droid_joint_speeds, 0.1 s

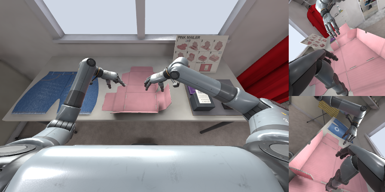R joints 37 54 -48 117 76 -60 -22, 494 -67 149, 0 0 -100, 19 98 0, 90, tips 17 -6 124, 28 99 125, 6 103 125, -18 103 121. L joints 20 29 -7 91 74 -87 -62, 556 203 104, 1 -15 -99, -17 97 -15, 63, tips 17 8 123, 28 -99 125, 6 -44 75, -13 -40 67. Torso joints 668. Base. Camera 119 0 667, 52 0 -85, 0 -100 0

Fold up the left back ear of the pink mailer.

[0.09, -0.45, -0.28, -0.35, -0.28, 0.11, 0.05, 0.11, 0.000, 0.000, 0.000, 0.000, 0.000, 0.000, 0.000, -0.023, 0.000, 0.000, 0.000, 0.000, 0.07, -0.03, -0.04, -0.19, -0.02, 0.05, -0.10, 0.49, 0.000, -0.018, -0.003, -0.001, 0.009, -0.010, 0.000, 0.000, 0.000, 0.000, 0.000, 0.000, 0.001, 0.000, 0.000, 0.00]
